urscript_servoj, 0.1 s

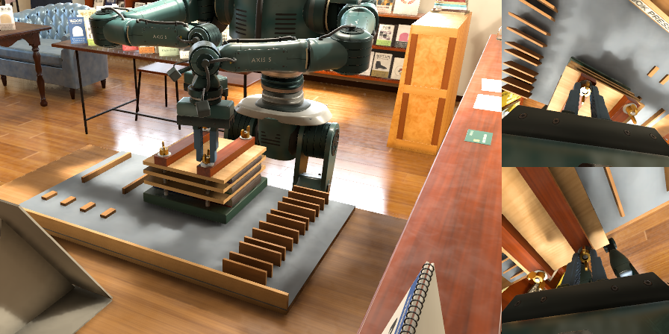R joints 81 27 -88 118 82 -92 -72, 346 -50 164, 0 0 -100, -28 -96 0, 19. L joints 84 17 -88 74 85 -89 72, 531 61 164, 0 0 -100, 26 -97 0, 19. Torso joints 487. Base. Camera 1404 590 603, -82 -40 -42, -44 90 2
servoj([1.4055, 0.4661, -1.5367, 2.0610, 1.4246, -1.6048, -1.2650]) # right
rq_move(212) # right
servoj([1.4652, 0.2984, -1.5335, 1.2903, 1.4753, -1.5495, 1.2507]) # left
rq_move(211) # left
set_torso([0.487])
set_base([0.000, 0.000, 0.0000])

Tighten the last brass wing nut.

servoj([1.3976, 0.4636, -1.5255, 2.0587, 1.4211, -1.6133, -0.7510]) # right
rq_move(255) # right
servoj([1.4745, 0.3032, -1.5461, 1.3023, 1.4811, -1.5368, 0.7492]) # left
rq_move(254) # left
set_base([0.000, 0.000, 0.0001])
